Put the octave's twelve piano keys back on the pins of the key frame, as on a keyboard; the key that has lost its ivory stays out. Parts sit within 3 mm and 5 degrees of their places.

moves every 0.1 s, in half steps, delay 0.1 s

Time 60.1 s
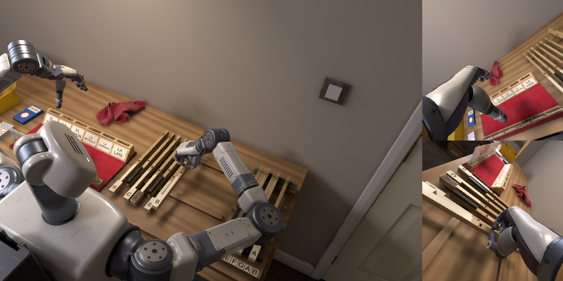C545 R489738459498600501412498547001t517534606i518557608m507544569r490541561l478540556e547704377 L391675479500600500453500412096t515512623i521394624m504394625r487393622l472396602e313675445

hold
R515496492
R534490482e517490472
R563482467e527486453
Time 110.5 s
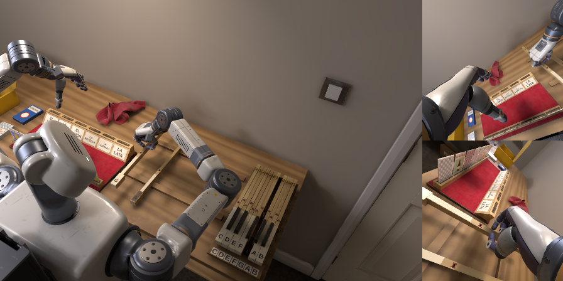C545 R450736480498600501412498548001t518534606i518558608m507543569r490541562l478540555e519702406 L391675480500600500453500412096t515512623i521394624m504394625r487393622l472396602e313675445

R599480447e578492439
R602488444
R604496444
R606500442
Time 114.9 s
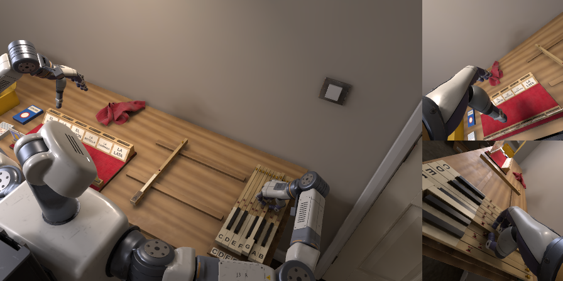C545 R563743420496599510413492548001t518534606i518558609m507543569r490541561l478540555e558701333 L391675480500600500453500412096t515512623i521394624m504394625r487393622l472396602e313675445

hold
hold
R500500500
hold
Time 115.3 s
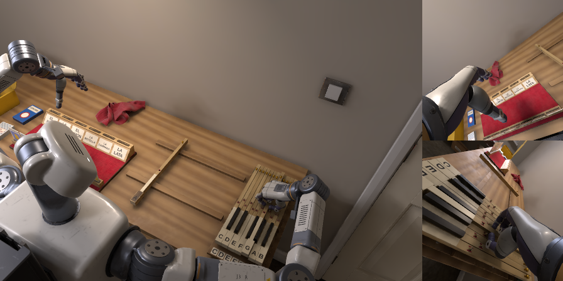C545 R563744420496599512413491548001t518534606i518558609m507543569r490541561l478540555e558701331 L391675480500600500453500412096t515512623i521394624m504394625r487393622l472396602e313675445

hold
hold
hold
R500500500502500502500
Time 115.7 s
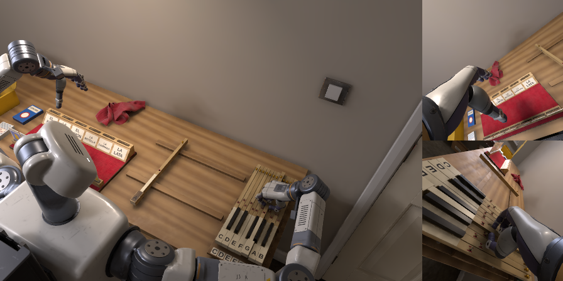C545 R563744420496599512413491548001t518534606i518558609m507543569r490541561l478540555e558701331 L391675480500600500453500412096t515512623i521394624m504394625r487393622l472396602e313675445

R500500500504498502500
hold
hold
hold
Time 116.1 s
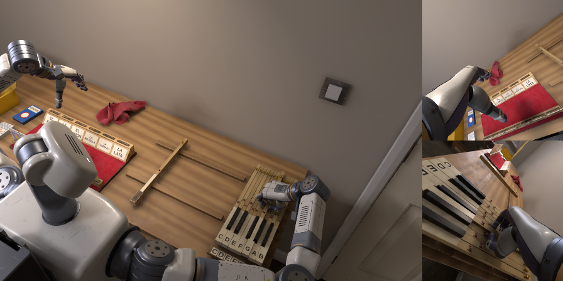C545 R563744420495599514412489547001t518534606i518558609m507543569r490541561l478540555e558701331 L391675479500600500453500412096t515512623i521394624m504394625r487393622l472396602e313675445

R500498500502500500500
R500496500504500498500t499502499i501497498
hold
R500500500
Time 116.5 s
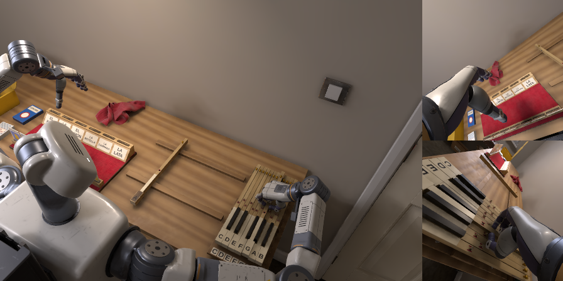C545 R563744420496599515412490547001t518534606i518558608m507543569r490541561l478540555e558701330 L391675479500600500453500412096t515512623i521394624m504394625r487393622l472396602e313675445

hold
R500502500
hold
hold
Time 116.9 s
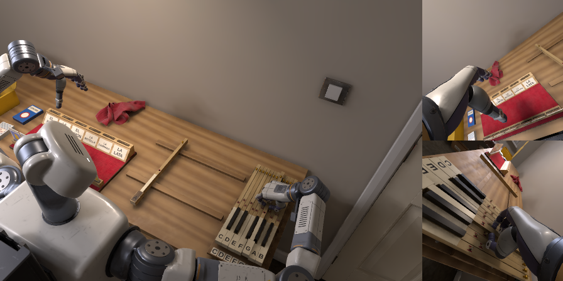C545 R563744420496599515412490547001t518534606i519558608m507543569r490541561l478540555e558701330 L391675480500600500453500412096t515512623i521394624m504394625r487393622l472396602e313675445

hold
Rt500501499i500499499
Rt501500500i500499500
Rt500498500i500502500
Rt500495501i500504500
Rt499489500i499512499m500500501r500500501l500500501
